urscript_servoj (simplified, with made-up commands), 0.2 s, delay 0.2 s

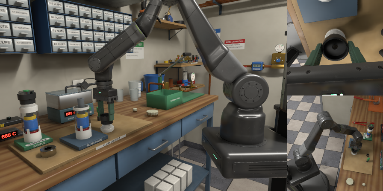R joints 6 43 82 0 55 127, 578 -115 77, 0 0 -100, 74 -67 0, 57. Torso joints 499. Base. Camera 409 684 321, 1 -98 -19, -100 0 -3
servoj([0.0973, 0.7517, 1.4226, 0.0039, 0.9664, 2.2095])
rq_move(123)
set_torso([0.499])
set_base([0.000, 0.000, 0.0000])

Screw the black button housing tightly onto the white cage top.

servoj([0.0988, 0.7526, 1.4228, 0.0040, 0.9665, 2.2079])
rq_move(89)
set_base([0.000, 0.000, 0.0002])
